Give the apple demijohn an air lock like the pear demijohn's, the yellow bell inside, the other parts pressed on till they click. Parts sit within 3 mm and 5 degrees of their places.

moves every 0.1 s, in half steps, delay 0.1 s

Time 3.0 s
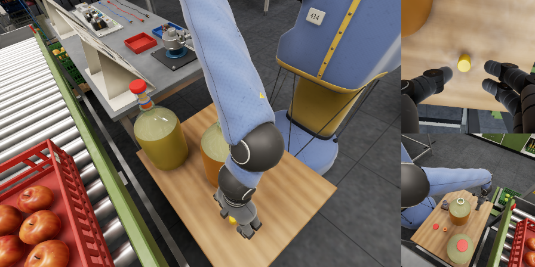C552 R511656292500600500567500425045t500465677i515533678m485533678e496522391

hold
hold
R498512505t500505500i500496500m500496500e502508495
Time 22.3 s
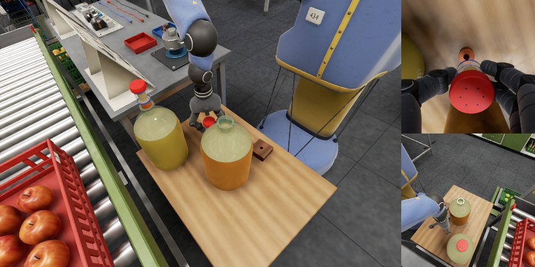C552 R494650377501600500599499511031t500473676i515527678m485527678e460509464

R502498499
hold
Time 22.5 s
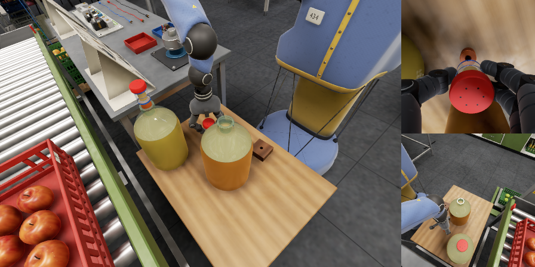C552 R494651377500600500599500511031t500473676i515527678m485527678e460510464

hold
R499500507499498498500
R497504512498498496500
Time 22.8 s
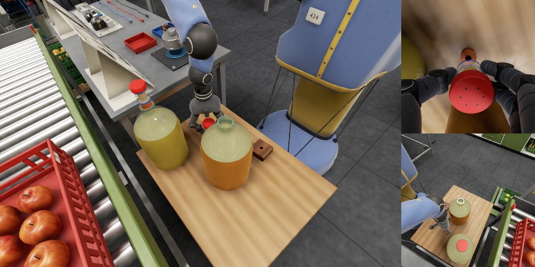C552 R494651377500600500599500511031t500473676i515527678m485527678e460510464

R497508512498500496500
R497508508498500496500
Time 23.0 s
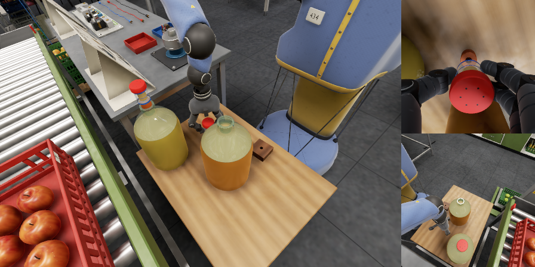C552 R493652378501600499599499512031t500473676i515527678m485527678e459511467

R499512503
R503514501
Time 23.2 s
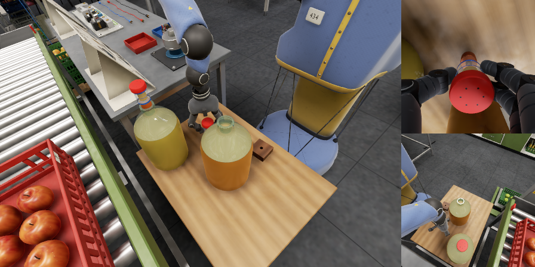C552 R493653379503600499599497512031t500473676i515527678m485527678e458512468

R503516501
R502516499
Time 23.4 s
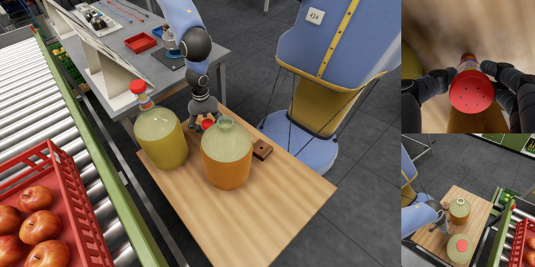C552 R493655379503600499599497512031t500473676i515527678m485527678e458514468

R502516499
R502516499
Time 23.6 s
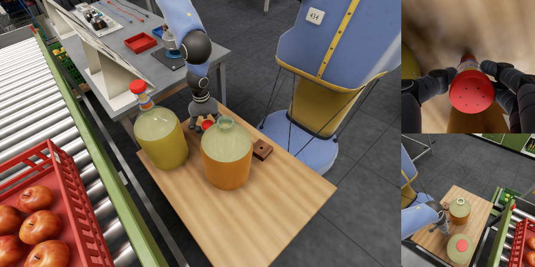C552 R493657379503600499599497512031t500473676i515527678m485527678e457515468

R502516499
R502516499
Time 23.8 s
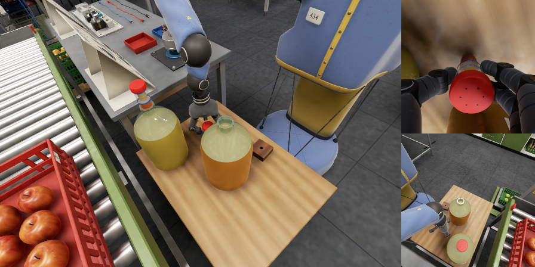C552 R493659379503600499599497512031t500473676i515527678m485527678e457517467

R503512501e498506496
R503510501e499506494
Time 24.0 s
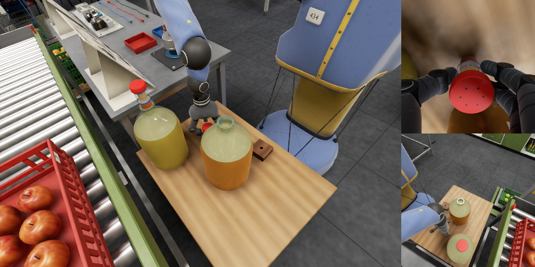C552 R493661379503600499599497512031t500473676i515527678m485527678e456518466

R504508498
R502510499
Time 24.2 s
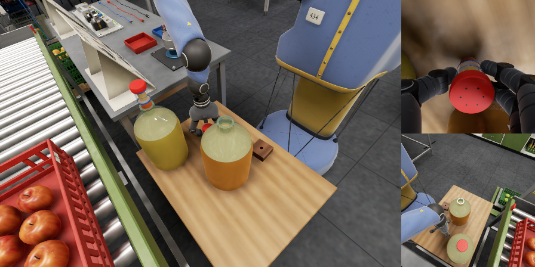C552 R493662379503600499599497512031t500473676i515527678m485527678e457518466

R503514501
R503518501
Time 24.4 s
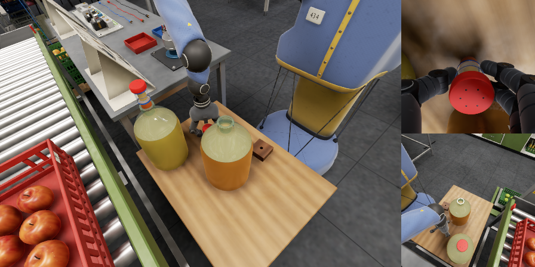C552 R493663379503600499599497512031t500473676i515527677m485527678e456518465

hold
R503516501
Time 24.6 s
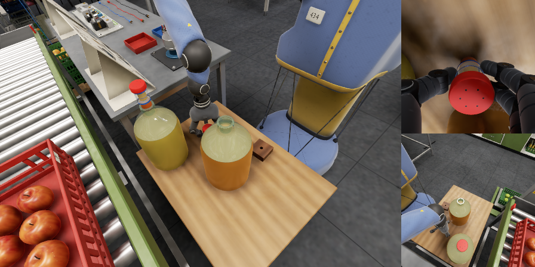C552 R493663379503600498599497512031t500473676i515527677m485527678e456519465

hold
hold
R503498501
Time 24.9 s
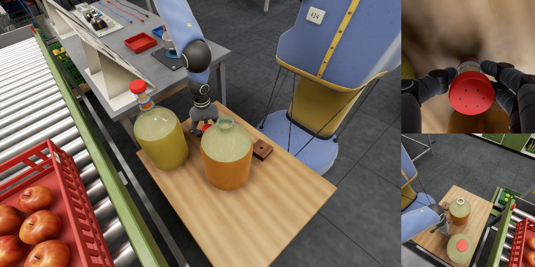C552 R493663379503600498599497512031t500473676i515527677m485527678e456519465

R503478501
R511448500
